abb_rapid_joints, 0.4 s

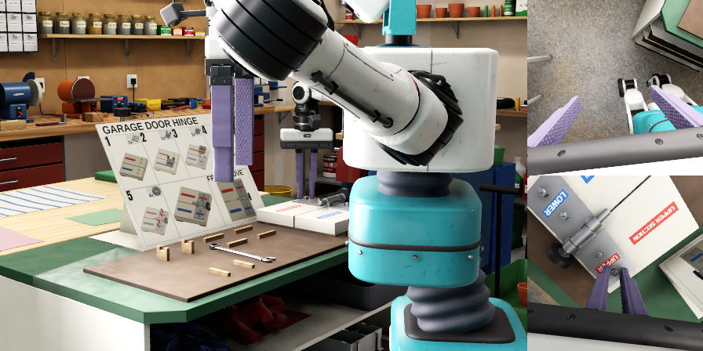R joints 58 96 -69 64 98 -82 -134, 283 -725 63, 0 0 -100, 98 20 0, 19. L joints 127 58 -87 128 128 -104 75, 280 220 283, 0 0 -100, 0 -100 0, 128. Torso joints 383. Base. Camera 85 1201 437, 16 -97 -17, -99 -16 0
T_ROB_R: MoveAbsJ [57.6,96.3,-68.5,64.2,97.9,-81.8,-133.5], vmax, fine, tool0;
T_ROB_R: g_MoveTo 19.0;
T_ROB_L: MoveAbsJ [127.4,58.3,-86.7,128.3,128.1,-104.1,75.4], vmax, fine, tool0;
T_ROB_L: g_MoveTo 128.0;
Set_torso [382.5];
Set_base [0.0,0.0,0.0];

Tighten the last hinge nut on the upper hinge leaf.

T_ROB_R: MoveAbsJ [57.6,96.2,-68.5,64.1,97.9,-81.9,-135.2], vmax, fine, tool0;
T_ROB_R: g_MoveTo 0.0;
Set_base [-0.1,0.0,0.0];
